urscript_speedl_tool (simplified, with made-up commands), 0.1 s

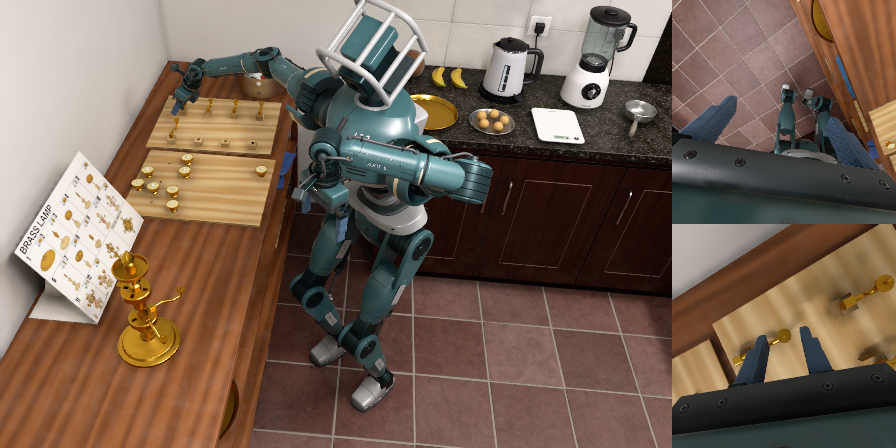R -532 1312 2000, -47 87 10, 32 6 95, 39. L 12 964 1036, 0 100 0, -64 0 77, 110. Base. Camera 1407, 3 68 73, 100 -4 0

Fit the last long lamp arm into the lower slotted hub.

right: speedl(in_tool([-0.005, -0.014, 0.057, 0.00, 0.00, 0.00]), a=5)
right: rq_move(165)
left: speedl(in_tool([0.000, 0.000, 0.000, 0.00, 0.00, 0.00]), a=5)
left: rq_move(0)
set_base([0.000, 0.000, 0.00])
